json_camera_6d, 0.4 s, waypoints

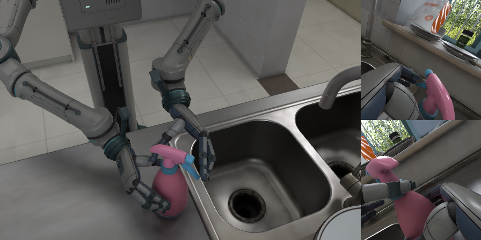R -25 145 735, 93 33 17, -13 71 -69, 78, tips 15 5 122, 21 101 120, 4 95 123, -12 97 120, -28 93 103. L -3 94 675, -35 91 -23, -92 -29 28, 93, tips 15 10 122, 21 -103 119, 4 -105 123, -13 -106 119, -28 -102 98. Camera 713, 1 -69 -72
{"right": {"position": [-0.025, 0.145, 0.735], "rotation": [0.348, -0.617, -0.706, -0.131, 0.713, -0.689], "gripper": 0.078, "thumb": [0.015, 0.005, 0.122], "index": [0.021, 0.101, 0.120], "middle": [0.004, 0.095, 0.123], "ring": [-0.012, 0.097, 0.120], "little": [-0.028, 0.093, 0.103]}, "left": {"position": [-0.003, 0.094, 0.675], "rotation": [-0.183, -0.310, -0.933, -0.917, -0.288, 0.276], "gripper": 0.093, "thumb": [0.015, 0.010, 0.122], "index": [0.021, -0.103, 0.119], "middle": [0.004, -0.105, 0.123], "ring": [-0.013, -0.106, 0.119], "little": [-0.028, -0.102, 0.098]}}

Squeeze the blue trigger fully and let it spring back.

{"right": {"position": [-0.025, 0.146, 0.735], "rotation": [0.348, -0.617, -0.706, -0.132, 0.713, -0.688], "gripper": 0.057, "thumb": [0.017, 0.042, 0.115], "index": [0.020, 0.083, 0.123], "middle": [0.004, 0.079, 0.122], "ring": [-0.012, 0.091, 0.120], "little": [-0.028, 0.092, 0.103]}, "left": {"position": [-0.003, 0.093, 0.674], "rotation": [-0.183, -0.311, -0.933, -0.918, -0.287, 0.275], "gripper": 0.093, "thumb": [0.015, 0.010, 0.122], "index": [0.021, -0.103, 0.119], "middle": [0.004, -0.105, 0.123], "ring": [-0.013, -0.106, 0.119], "little": [-0.028, -0.102, 0.098]}}
